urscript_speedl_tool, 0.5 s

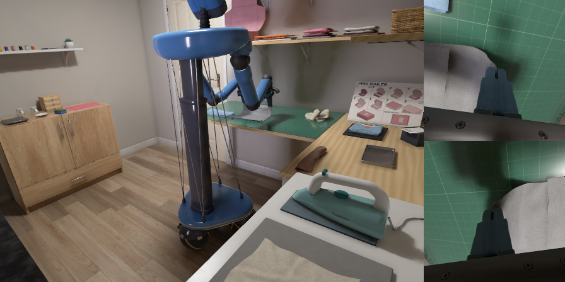R 449 481 2020, 18 96 23, -59 29 -75, 2. L 257 479 2168, 18 96 23, 59 -29 75, 2. Base. Camera 1380, -2 36 93, 100 6 0

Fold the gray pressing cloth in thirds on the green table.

speedl(in_tool([0.006, 0.095, -0.067, 0.19, 0.01, 0.00]), a=5) # right
rq_move(255) # right
speedl(in_tool([-0.006, -0.093, -0.066, -0.19, -0.01, -0.01]), a=5) # left
rq_move(247) # left
set_base([0.000, 0.000, 0.000])
